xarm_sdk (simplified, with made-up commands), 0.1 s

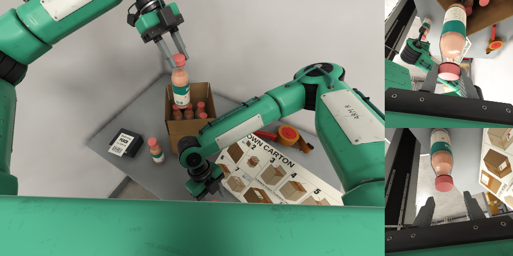R 234 -68 223, -43 -39 -81, 68 -74 0, 55. L 540 53 527, -38 -46 -80, 77 -64 1, 37. Base. Head 2 55. Camera 129 4 793, 56 2 -83, 3 -100 0
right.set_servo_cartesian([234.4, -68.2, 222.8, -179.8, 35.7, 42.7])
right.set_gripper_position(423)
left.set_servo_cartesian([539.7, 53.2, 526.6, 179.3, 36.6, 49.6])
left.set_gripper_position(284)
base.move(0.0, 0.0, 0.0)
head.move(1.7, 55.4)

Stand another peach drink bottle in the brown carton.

right.set_servo_cartesian([231.0, -62.8, 219.8, -179.6, 35.5, 42.7])
left.set_servo_cartesian([576.8, 35.6, 515.6, 179.1, 36.5, 49.8])
left.set_gripper_position(206)
base.move(0.0, 0.1, 0.0)
head.move(1.8, 55.4)
